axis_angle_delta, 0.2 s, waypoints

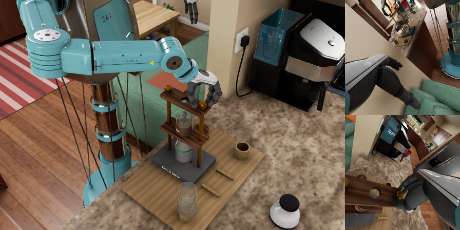R 532 -200 331, 0 0 -100, 67 75 0, 30, tips 15 24 125, 21 70 126, 4 69 125. L 200 510 244, 0 0 -100, -64 77 0, 96, tips 15 12 123, 21 -106 124, 4 -106 125. Base. Camera 772 -912 938, -32 68 -66, 91 42 -1

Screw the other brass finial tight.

right position: 0.0 -0.1 0.0; rotation: 0.00 0.00 1.00 21.5; gripper: 3.1; thumb: 0.0 0.0 0.0; index: 0.0 0.0 0.0
left position: 0.0 0.0 0.0
base: 0.0 0.0 0.0
